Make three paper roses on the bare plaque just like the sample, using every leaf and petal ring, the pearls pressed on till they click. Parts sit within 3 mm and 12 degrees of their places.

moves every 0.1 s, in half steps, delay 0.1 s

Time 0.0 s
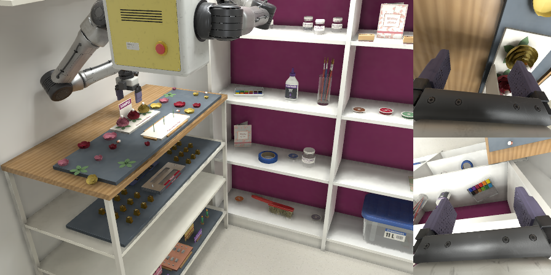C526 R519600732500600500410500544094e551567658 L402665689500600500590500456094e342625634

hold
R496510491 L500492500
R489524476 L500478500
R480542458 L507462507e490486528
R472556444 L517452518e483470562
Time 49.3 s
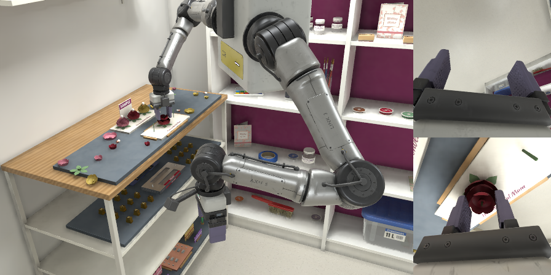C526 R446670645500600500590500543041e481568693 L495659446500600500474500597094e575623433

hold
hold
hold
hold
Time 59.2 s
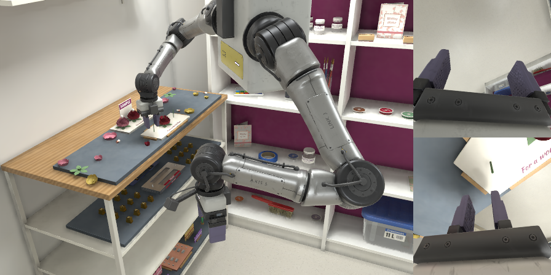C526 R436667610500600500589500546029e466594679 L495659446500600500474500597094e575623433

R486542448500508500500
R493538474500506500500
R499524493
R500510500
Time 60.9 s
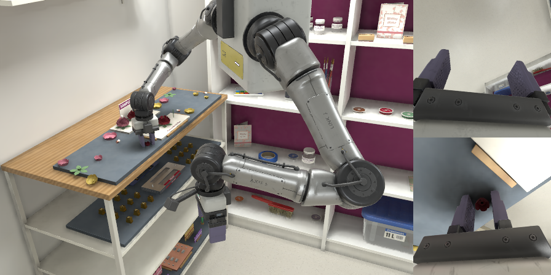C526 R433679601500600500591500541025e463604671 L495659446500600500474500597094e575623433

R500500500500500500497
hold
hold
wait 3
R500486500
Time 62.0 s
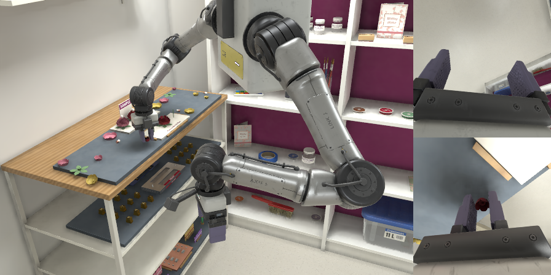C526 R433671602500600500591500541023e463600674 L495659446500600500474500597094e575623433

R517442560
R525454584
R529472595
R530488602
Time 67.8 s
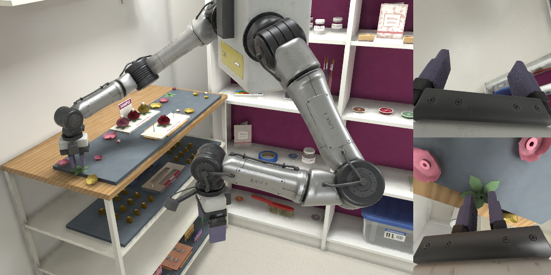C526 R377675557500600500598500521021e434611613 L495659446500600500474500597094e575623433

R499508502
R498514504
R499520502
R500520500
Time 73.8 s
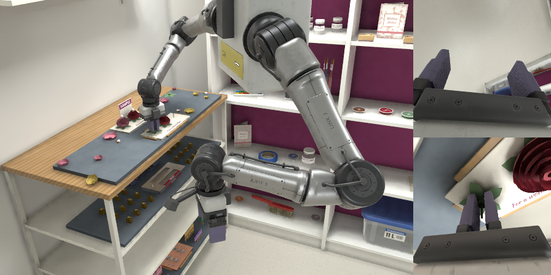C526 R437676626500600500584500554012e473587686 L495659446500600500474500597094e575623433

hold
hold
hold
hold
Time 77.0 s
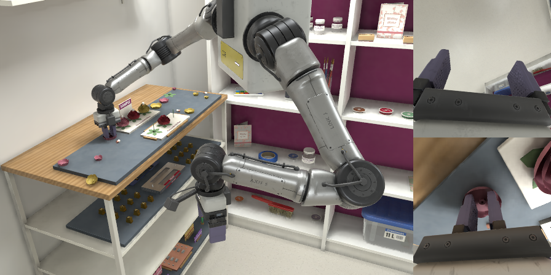C526 R391679621500600500581500559020e453601665 L495659446500600500474500597094e575623433

hold
R500486500
R500472500
R502452501
R506440501
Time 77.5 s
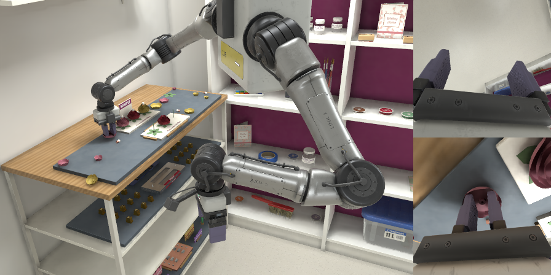C526 R392674621500600500581500559020e453599667 L495659446500600500474500597094e575623433

R523420503500502500500
R545412504
R572422509500502500500
R595442512500504500500
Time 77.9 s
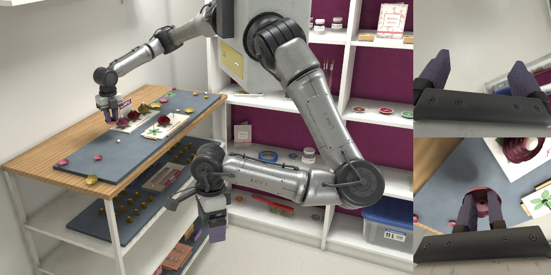C526 R400657622499600500581501558020e458589676 L495659446500600500474500597094e575623433

R613470512
R619488512499504497500
R617500512499504497500
R610502512498504499500
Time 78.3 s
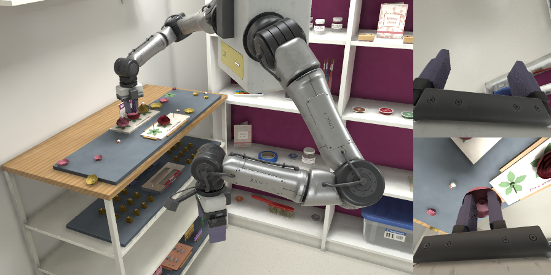C526 R423653625499600500583500556020e469579686 L495659446500600500474500597094e575623433

R589508509498504499500
R565510508
R534508504
R511502501
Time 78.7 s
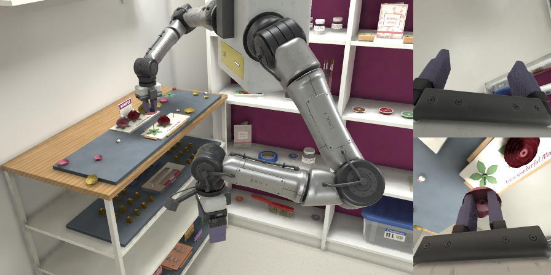C526 R437654626499600500584501554020e475574690 L495659446500600500474500597094e575623433

hold
hold
R500520500500496500500
R503540499500492500500
R503552499
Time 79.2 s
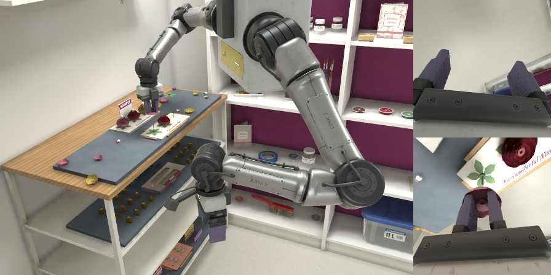C526 R437657626500600500583500556020e475576690 L495660446500600500474500597094e575623433

R501550498
R499536502
R500522500
R500514500
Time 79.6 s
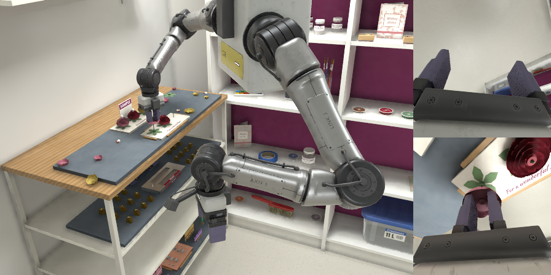C526 R437666626500600499582500557020e474580688 L495659446500600500474500597094e575623433

R500514500
hold
R500504500
hold
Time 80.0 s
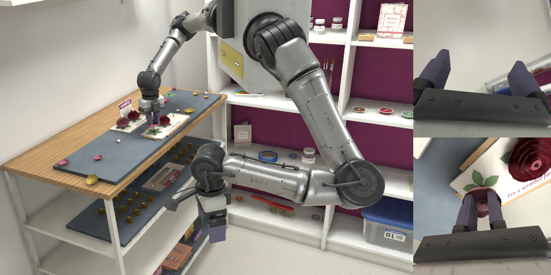C526 R437668626500600500582501557020e474581688 L495659446500600500474500597094e575623433

hold
R500516500
R500532500e491514491
R503534499
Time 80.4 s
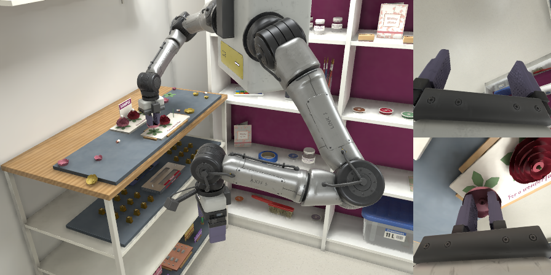C526 R437671626500600499582500557020e473583687 L495659446500600500474500597094e575623433

R500522500
hold
R500504500
hold
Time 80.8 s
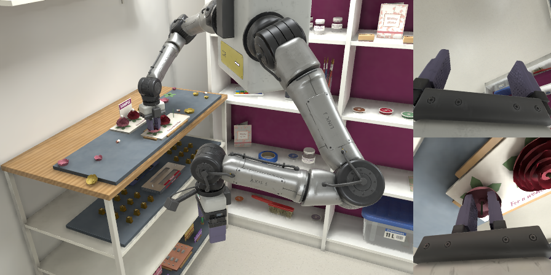C526 R437674626500600499582501557020e472584686 L495659446500600500474500597094e575623433

R500500500502500501491
hold
hold
hold
hold
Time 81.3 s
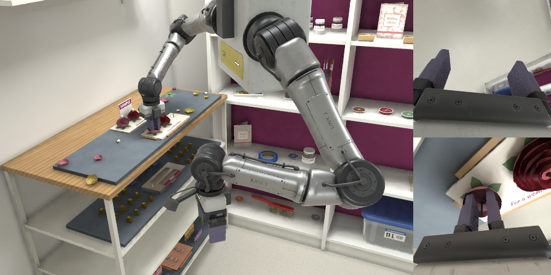C526 R437674626499600500582500557011e472585686 L495659446500600500474500597094e575623433

hold
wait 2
R499470502
R499444506500500500540
R498448535500498500540
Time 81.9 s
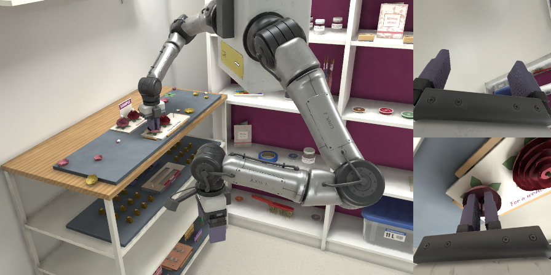C526 R437670626499600500582501557011e473581688 L495659446500600500474500597094e575623433

R502474568499494497540
R504490596498492499540
R503496611500492500540
R502498617500492500539
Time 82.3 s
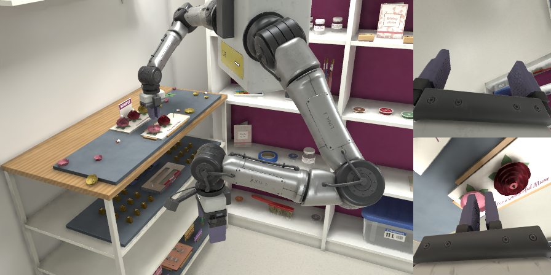C526 R438665641500600499580501561022e479568693 L495659446500600500474500597094e575623433

R500500616500492500500
R502500617500492500500
R503500615500492500500
R502500617500492500500
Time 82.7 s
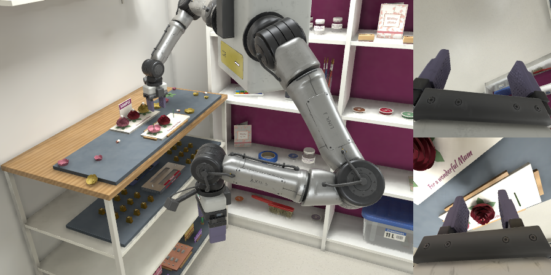C526 R438665665500600499576500565056e484557695 L495659446500600500474500597094e575623433

R503502615500492500500
R503502615502492501500
R500502616502492501500
R500506616500490500500
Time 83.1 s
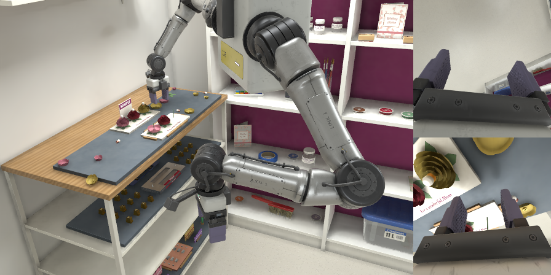C526 R438665689499600500572501569056e486553695 L495659446500600500474500597094e575623433

R502510613500490500500
R503522606500492500500
R501532597500492500500
R502542568
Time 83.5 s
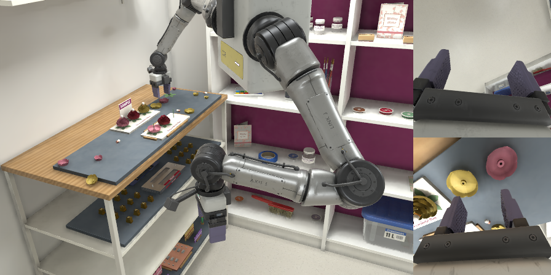C526 R439668712500600499568501573056e485558695 L495659446500600500474500597094e575623433

R501542538503496499500
R501530512
R501512503
hold
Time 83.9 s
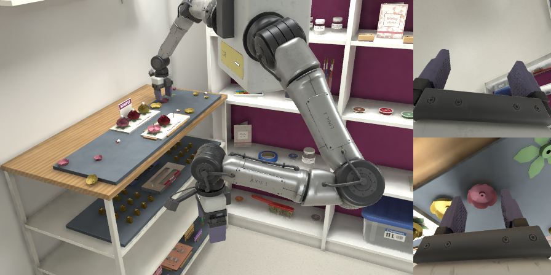C526 R439675719500600500566500575056e483565694 L495659446500600500474500597094e575623433

R500500500
hold
R499508497
R501514498
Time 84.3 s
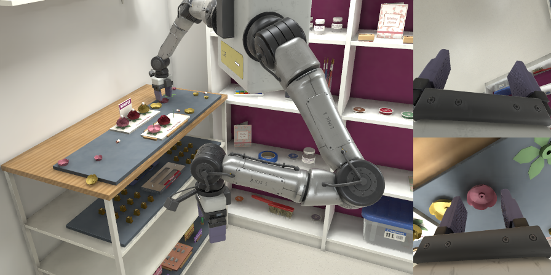C526 R439675719500600500566500575056e483565694 L495659446500600500474500597094e575623433

R503518499
R502520501
hold
R498506499
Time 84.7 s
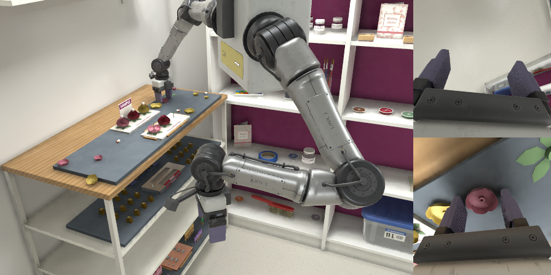C526 R439679719500600500566500575056e482568694 L495659446500600500474500597094e575623433

hold
R500500500499500502497
R500500500499500502496
R500500500500500500500
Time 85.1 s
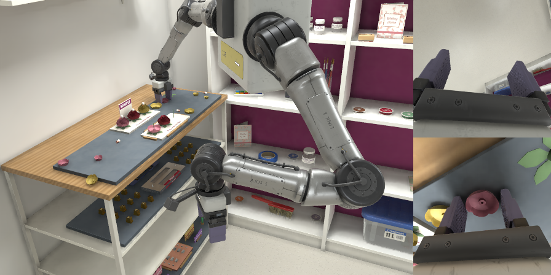C526 R439679719499600500567500575056e482568694 L495659446500600500474500597094e575623433

hold
R500500500500500500497
hold
hold
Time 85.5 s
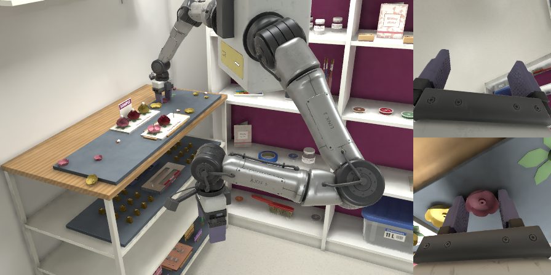C526 R439679719500600500567500575049e482568694 L495659446500600500474500597094e575623433

R500500500500500500497
hold
hold
hold
R500486500
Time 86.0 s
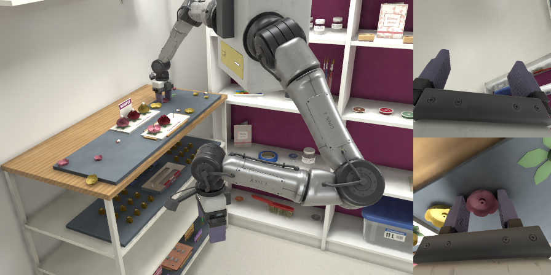C526 R439679719499600500567500575047e482568694 L495659446500600500474500597094e575623433

R500470500
R498454499
R498444490
R500430469
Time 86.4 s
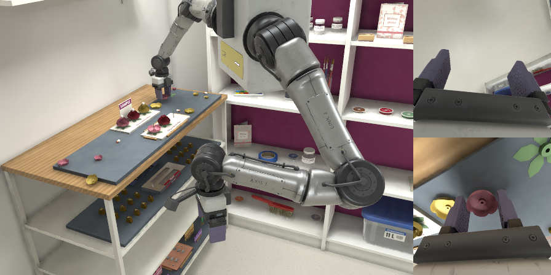C526 R439671719499600500566500575047e484561695 L495659446500600500474500597094e575623433

R500422446
R499432421e527438504
R497452403498502499500e521456502
R499474390e507474499
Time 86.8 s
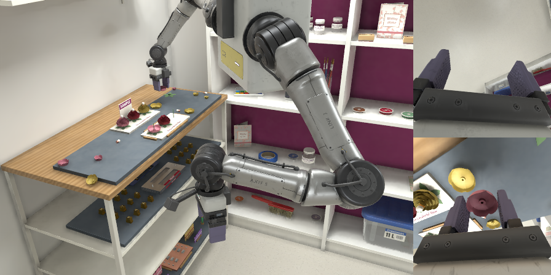C526 R439657704499600500567500574047e489547696 L495660446500600500474500597094e575623433

R499488386
R497496385
R497500385
R497502385
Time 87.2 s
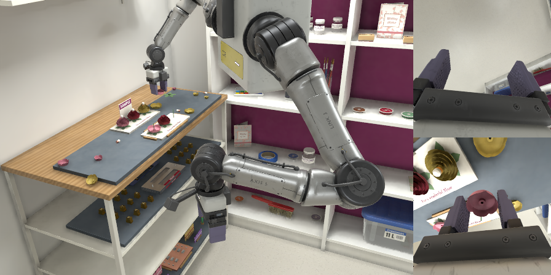C526 R438656681500600500567500574047e488546695 L495659446500600500474500597094e575623433

R497502385500502500500
R497500385
R499500386
R498500387
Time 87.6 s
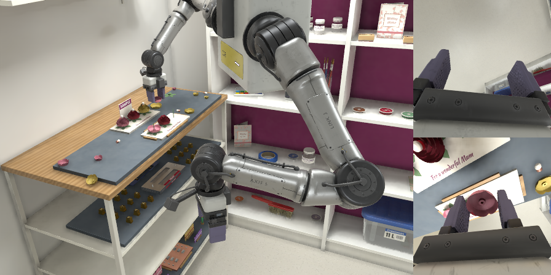C526 R438656657500600500568500574047e485554695 L495659446500600500474500597094e575623433

R498502387
R497504389
R498504396498502499500
R499506417
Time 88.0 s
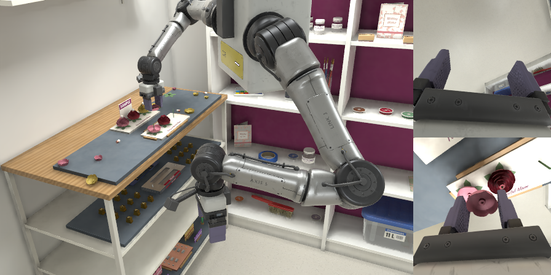C526 R437656634500600500568500573047e478569692 L495659446500600500474500597094e575623433

R500508442
R499506470
R499502488
hold
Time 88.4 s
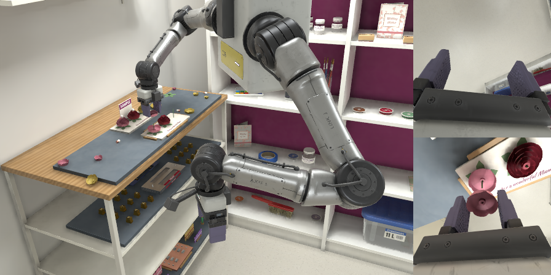C526 R437657626500600500568500573047e475576690 L495659446500600500474500597094e575623433

hold
R502516501500498500500
R502530501
R503538499500498500500
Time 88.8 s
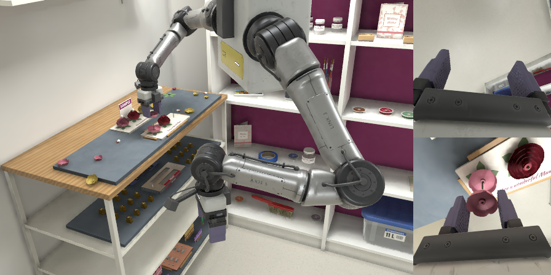C526 R437660626500600499568500574047e475578689 L495660446500600500474500597094e575623433

R500536500
R500530500
R500520500
R500514500
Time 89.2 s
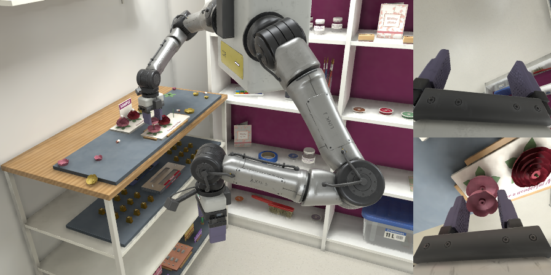C526 R437666626500600500567500574047e474581688 L495659446500600500474500597094e575623433

R500512500
R500508500
R500504500
hold
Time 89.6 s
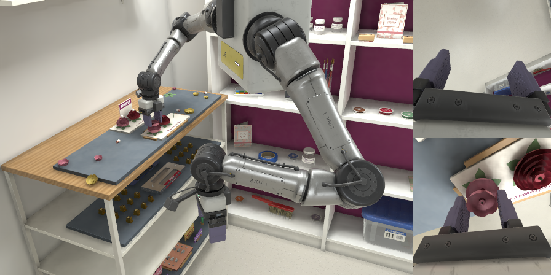C526 R437668626500600500567500574047e474583688 L495659446500600500474500597094e575623433

hold
R500508500
R500516500
R500520500
R500518500500500500508
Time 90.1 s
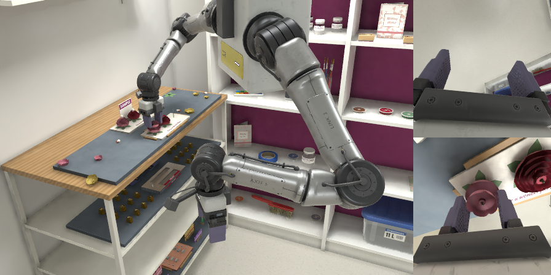C526 R437670626500600500567500574047e474584687 L495659446500600500474500597094e575623433

hold
R500504500
R500500500
hold
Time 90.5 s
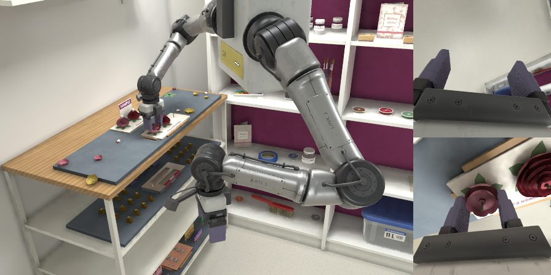C526 R437672626500600500567500574050e474585687 L495659446500600500474500597094e575623433

hold
hold
hold
R500478500
R496458498500500500493
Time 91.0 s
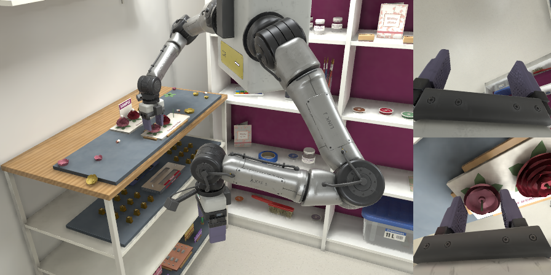C526 R437671626500600500567500574055e474584687 L495659446500600500474500597094e575623433

R479460485500502500500
R457478470500506500500e473518482
R434490449500510500500
R420494440500512500500
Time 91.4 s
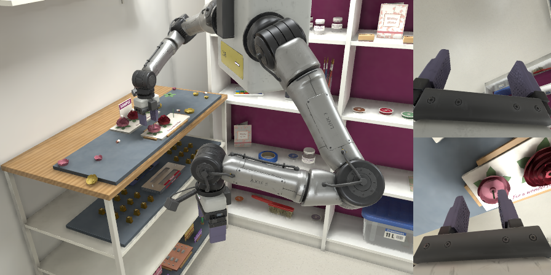C526 R429665621500600500570500571048e470587684 L495660446500600500474500597094e575623433

R414498435500514500500
R412500434500514500500
R412500434502512501500
R412500434502512501500
